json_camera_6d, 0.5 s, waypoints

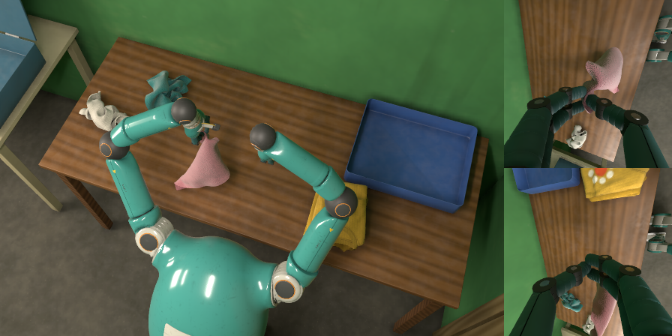R 64 -52 1558, 15 14 98, -30 95 -9, 0, tips 0 -4 144, 12 4 146, -12 5 146. L -163 -115 1625, 12 19 97, -28 95 -15, 0, tips 0 6 141, 12 -9 144, -12 -10 145. Base. Camera 1775, -3 -46 -89
{"right": {"position": [0.064, -0.052, 1.558], "rotation": [0.943, 0.279, -0.183, -0.298, 0.950, -0.088], "gripper": 0.000, "thumb": [0.000, -0.004, 0.144], "index": [0.012, 0.004, 0.146], "middle": [-0.012, 0.005, 0.146]}, "left": {"position": [-0.163, -0.115, 1.625], "rotation": [0.952, 0.255, -0.168, -0.280, 0.948, -0.152], "gripper": 0.000, "thumb": [0.000, 0.006, 0.141], "index": [0.012, -0.009, 0.144], "middle": [-0.012, -0.010, 0.145]}, "base": [0.000, 0.000, 0.000]}

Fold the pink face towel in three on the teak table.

{"right": {"position": [0.064, -0.052, 1.558], "rotation": [0.943, 0.279, -0.183, -0.298, 0.950, -0.088], "gripper": 0.000, "thumb": [0.000, -0.004, 0.144], "index": [0.012, 0.003, 0.146], "middle": [-0.012, 0.004, 0.146]}, "left": {"position": [-0.163, -0.115, 1.625], "rotation": [0.952, 0.255, -0.168, -0.280, 0.948, -0.152], "gripper": 0.000, "thumb": [0.000, -0.009, 0.134], "index": [0.012, 0.004, 0.138], "middle": [-0.012, 0.004, 0.138]}, "base": [0.000, 0.000, 0.000]}
